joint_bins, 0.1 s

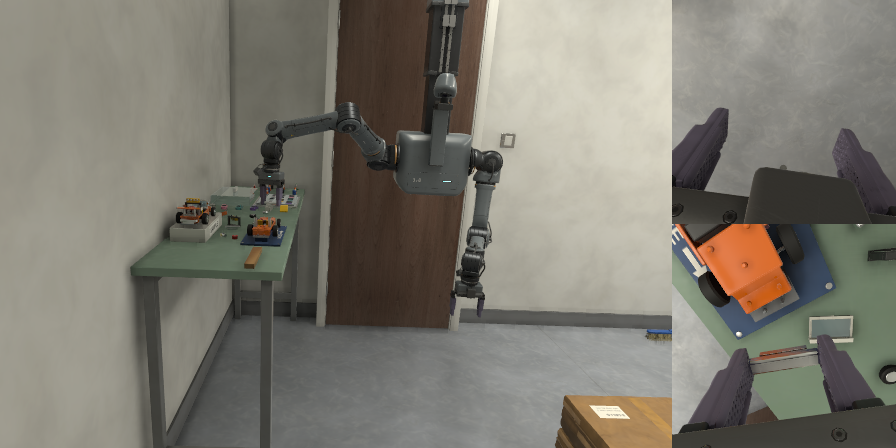R joints 124 20 100 87 69 33 -5, 319 -682 953, 0 0 -100, -26 -96 0, 57. L joints 6 -2 -18 88 -3 -94 21, 450 107 583, 0 0 -100, 0 -100 0, 94. Torso joints 286. Base. Camera 2078 -379 1325, -97 -2 -25, -3 100 5

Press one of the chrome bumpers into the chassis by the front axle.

125 128 131 123 128 128 115 127 128 128 128 129 128 127 128 255 127 128 128 128
